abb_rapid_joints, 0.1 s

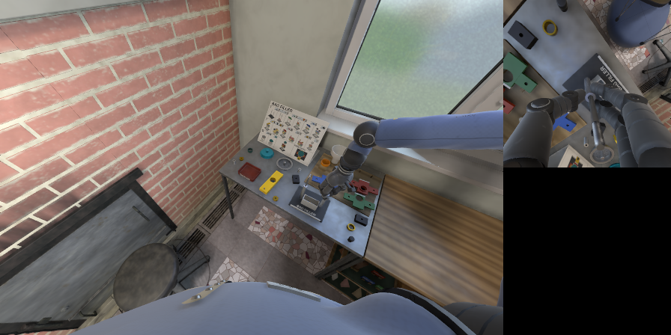R joints 99 57 -126 119 -62 -7 44, 590 -364 930, -3 4 -100, -23 97 4, 3, tips 0 -13 176, 15 14 178, -15 11 177. Torso joints 857. Base. Head 2 50. Camera 134 -5 1668, 64 3 -77, 4 -100 -1
MoveAbsJ [98.9,57.5,-126.2,118.6,-61.5,-6.6,43.8], vmax, fine, tool0;
g_MoveTo 2.6;
Set_thumb [0.0,-12.8,175.8];
Set_index [15.2,14.0,177.6];
Set_middle [-15.2,10.6,177.2];
Set_torso [857.4];
Set_base [0.0,0.0,0.0];
Set_head [2.0,50.0];

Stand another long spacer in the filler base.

MoveAbsJ [96.8,57.8,-124.8,118.1,-61.3,-7.9,43.1], vmax, fine, tool0;
g_MoveTo 0.0;
Set_thumb [0.0,-4.3,172.4];
Set_index [15.2,6.2,174.7];
Set_middle [-15.2,4.4,174.7];
Set_torso [855.5];
